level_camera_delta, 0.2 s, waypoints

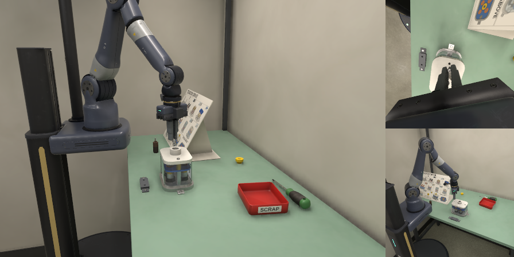R -76 299 973, 0 100 0, 72 0 69, 10. Base. Camera 1276, 0 27 96, 100 0 0

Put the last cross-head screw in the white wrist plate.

R500515500500500500490 B500501500
